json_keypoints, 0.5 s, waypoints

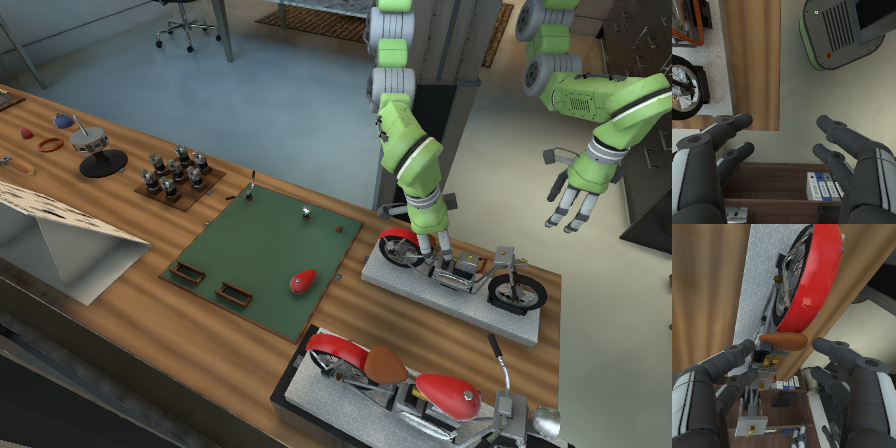R 543 -110 142, -8 39 -92, -99 3 10, 62, tips 18 -39 147, 18 39 146, -18 39 147, -18 -39 146. L 478 168 167, 0 0 -100, -91 42 0, 70, tips 18 43 147, 18 -43 147, -18 -43 146, -18 43 147. Base. Camera 989 -327 689, -66 1 -75, -1 100 2
{"right": {"points": [552.4, -156.4, 251.7, 583.4, -111.1, 137.3, 501.7, -108.4, 145.9], "thumb": [18.2, -39.3, 146.9], "index": [18.4, 38.9, 146.3], "middle": [-18.4, 39.0, 146.5], "ring": [-18.4, -39.2, 146.2]}, "left": {"points": [477.8, 167.6, 287.4, 437.7, 186.7, 167.3, 518.9, 148.9, 167.6], "thumb": [18.2, 43.0, 146.9], "index": [18.4, -42.6, 146.8], "middle": [-18.4, -42.6, 146.5], "ring": [-18.4, 42.7, 146.6]}, "base": [0.0, 0.0, 0.000]}

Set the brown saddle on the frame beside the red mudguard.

{"right": {"points": [552.0, -156.8, 251.6, 571.8, -111.0, 138.5, 512.7, -108.9, 144.6], "thumb": [18.1, -28.6, 146.9], "index": [18.4, 27.6, 145.8], "middle": [-18.4, 27.7, 146.0], "ring": [-18.4, -27.9, 145.7]}, "left": {"points": [477.6, 167.5, 287.5, 437.5, 186.7, 167.4, 518.8, 148.8, 167.7], "thumb": [18.2, 43.1, 146.9], "index": [18.4, -42.9, 146.8], "middle": [-18.4, -42.9, 146.5], "ring": [-18.4, 43.0, 146.6]}, "base": [-0.1, 0.1, 0.000]}
